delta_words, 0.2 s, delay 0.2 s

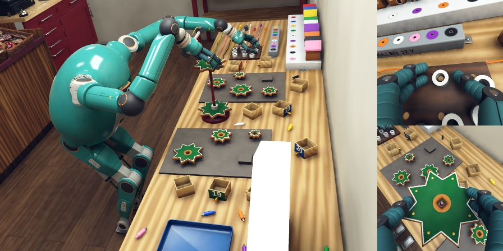R -4 607 1340, 54 77 34, 59 -6 -81, 90, tips 0 -53 146, 12 50 147, -12 56 147. L 262 833 1933, 76 64 -8, -28 21 -94, 40, tips 0 30 146, 12 -28 146, -12 -28 146. Base. Camera 866, -8 56 83, 99 14 0

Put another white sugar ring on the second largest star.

R down 8 tipaway 0 close 18t500513500i500493500m500485501 L down 2 tipaway 0 open 1t500500499i500500500m500500500 B500500500
